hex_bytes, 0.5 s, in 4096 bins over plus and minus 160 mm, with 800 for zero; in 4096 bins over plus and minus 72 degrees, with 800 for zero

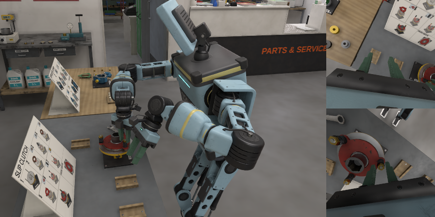R -164 713 1120, 0 100 0, 86 0 -51, 27. L -95 601 829, -46 86 -22, -44 0 90, 45. Base. Camera 855, 1 44 90, 100 -2 0

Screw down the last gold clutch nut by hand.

8008008007FE7FD817E0C80080080080080080097C800800800
